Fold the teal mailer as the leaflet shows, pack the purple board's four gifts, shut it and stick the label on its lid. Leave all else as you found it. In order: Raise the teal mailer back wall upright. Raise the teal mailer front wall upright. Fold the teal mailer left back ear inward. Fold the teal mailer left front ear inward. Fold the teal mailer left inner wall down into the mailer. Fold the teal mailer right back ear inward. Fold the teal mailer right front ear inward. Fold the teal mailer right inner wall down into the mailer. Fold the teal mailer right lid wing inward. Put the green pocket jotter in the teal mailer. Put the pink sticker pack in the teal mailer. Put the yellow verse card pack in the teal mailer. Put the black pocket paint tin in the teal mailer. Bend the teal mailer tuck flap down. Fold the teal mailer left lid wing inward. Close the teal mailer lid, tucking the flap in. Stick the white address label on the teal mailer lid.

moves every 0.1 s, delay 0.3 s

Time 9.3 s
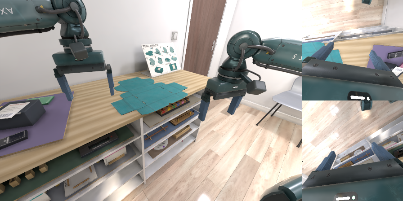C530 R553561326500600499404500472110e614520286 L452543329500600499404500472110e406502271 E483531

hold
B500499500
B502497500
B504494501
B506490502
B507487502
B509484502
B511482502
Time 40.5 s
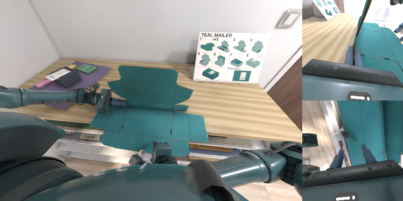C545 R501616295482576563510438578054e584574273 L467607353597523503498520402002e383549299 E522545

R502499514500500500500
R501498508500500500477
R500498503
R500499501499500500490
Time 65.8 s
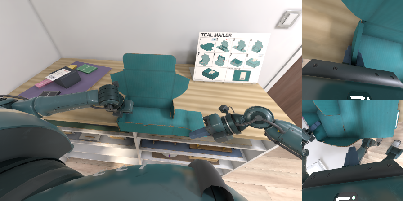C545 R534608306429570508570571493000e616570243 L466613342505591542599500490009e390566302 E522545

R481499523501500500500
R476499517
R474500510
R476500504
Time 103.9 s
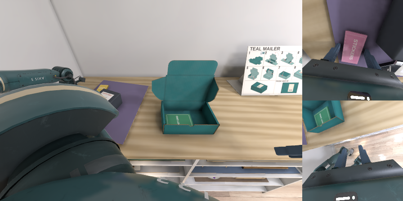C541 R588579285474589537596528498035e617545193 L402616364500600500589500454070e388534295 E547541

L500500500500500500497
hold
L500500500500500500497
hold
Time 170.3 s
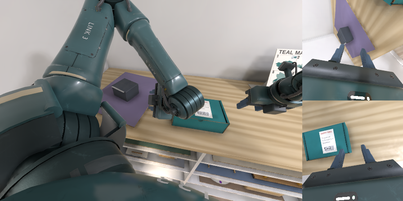C541 R587575326510586549598500480050e607530228 L497575338463559572491575434050e472500340 E547541

hold
hold
hold
hold
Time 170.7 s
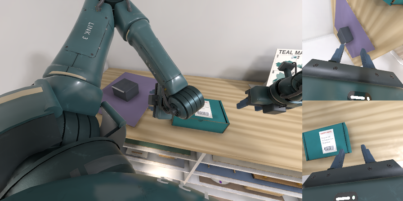C541 R587575326510586549598500480050e607530228 L497575338463559572491575434050e472500340 E547541

hold
hold
hold
hold
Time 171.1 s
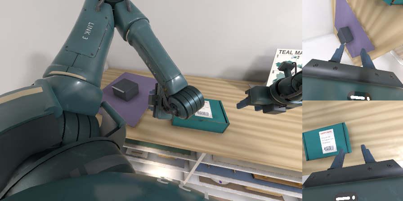C541 R587575326510586549598500480050e607530228 L497575338463559572491575434050e472500340 E547541

done
